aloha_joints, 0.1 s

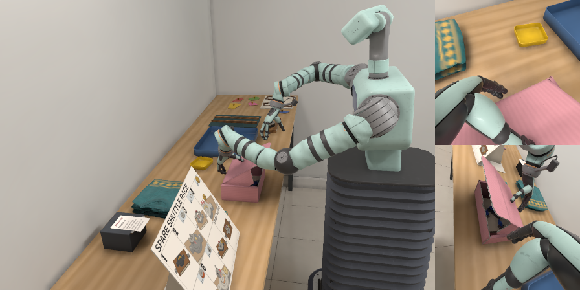R joints 60 72 -59 125 96 -72 48, 404 -177 180, -20 -5 -98, 74 65 -19, 81, tips 13 -11 103, 18 87 105, 4 89 105. L joints 59 14 -32 58 83 -94 81, 558 -4 97, -48 -51 -71, -83 -1 56, 81, tips 14 7 103, 17 -89 104, 4 -90 105. Torso joints 289. Base. Camera 230 1379 821, 25 -88 -40, -97 -25 -6
[1.033, 0.237, -0.553, 1.008, 1.456, -1.642, 1.411, 1.00, 0.014, 0.007, 0.103, 0.017, -0.089, 0.104, 0.004, -0.090, 0.105, 1.053, 1.261, -1.026, 2.175, 1.669, -1.255, 0.833, 1.00, 0.013, -0.011, 0.103, 0.018, 0.087, 0.105, 0.004, 0.089, 0.105, 0.289, 0.000, 0.000, 0.000]

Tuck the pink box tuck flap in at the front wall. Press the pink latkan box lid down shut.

[1.029, 0.237, -0.555, 1.012, 1.448, -1.636, 1.410, 1.00, 0.011, 0.005, 0.103, 0.018, -0.089, 0.104, 0.003, -0.089, 0.105, 1.158, 1.211, -1.071, 2.158, 1.869, -1.347, 1.038, 1.00, 0.013, -0.010, 0.103, 0.018, 0.089, 0.104, 0.004, 0.089, 0.105, 0.289, 0.000, 0.000, 0.000]
